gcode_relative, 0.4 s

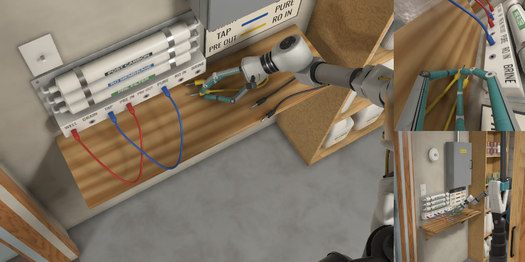R 694 -223 807, 32 74 -59, 91 -7 41, 10, tips 0 -11 199, 7 4 198, -12 9 200. Base. Camera 61 162 2092, 37 -21 -90, -49 -87 0

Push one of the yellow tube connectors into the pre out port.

G91 G1 X-5.9 Y-0.4 Z6.8 A0.0 B0.0 C0.0 S0.0
M100 (middle) -0.8 0.5 1.0
